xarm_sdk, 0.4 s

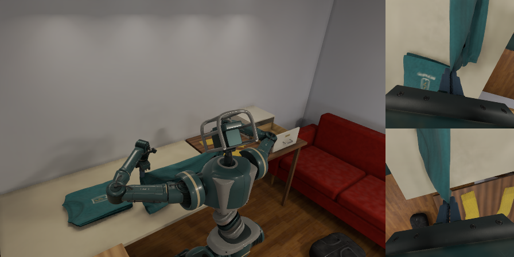R 424 -311 992, 12 1 -99, 99 0 12, 4. L 415 285 993, 13 0 -99, -99 0 -13, 4. Base. Camera -737 772 1944, 72 -52 -46, -56 -82 5
right.set_servo_cartesian([424.3, -310.7, 992.3, 173.2, -0.3, 90.0])
right.set_gripper_position(32)
left.set_servo_cartesian([414.6, 285.1, 993.4, -172.6, -0.2, -89.9])
left.set_gripper_position(28)
base.move(0.0, 0.0, 0.0)

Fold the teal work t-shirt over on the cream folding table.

right.set_servo_cartesian([399.1, -305.2, 1076.7, 167.2, -0.1, 90.3])
right.set_gripper_position(14)
left.set_servo_cartesian([393.3, 292.0, 1076.8, -166.3, -0.3, -89.8])
left.set_gripper_position(0)
base.move(0.0, 0.1, 0.0)
